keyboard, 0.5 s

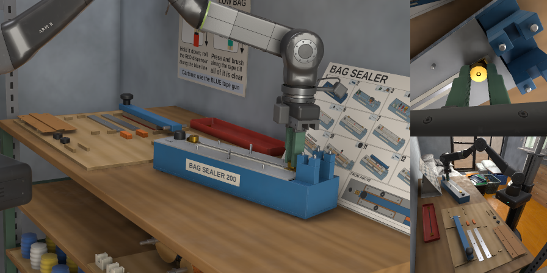R 194 362 1321, 0 100 0, 30 0 -95, 19. Base. Camera 461, 1 24 97, 100 -4 0

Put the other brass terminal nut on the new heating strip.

> a1 q7 z15
